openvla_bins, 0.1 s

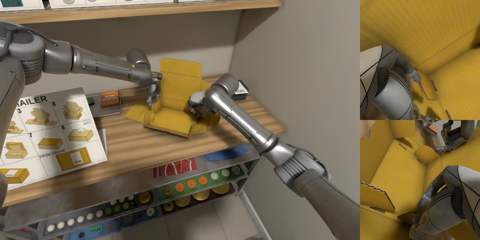R 83 -30 772, 12 56 82, -85 -38 38, 1, tips 18 39 122, 19 64 123, 7 48 69, -11 46 61. L -127 -97 805, -7 84 53, -26 50 -83, 43, tips 12 -8 133, 16 -89 134, 6 -47 81, -11 -43 72. Base. Head 5 44. Camera 585, 0 -72 -70

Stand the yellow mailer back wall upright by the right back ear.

125 134 119 129 132 131 21 128 129 128 128 127 128 128 128 130 128 128 129 128 128 128 128 128 128 122 128 128 128 128 127 128 128 128 128 128 128 128 128 128 128 128 128
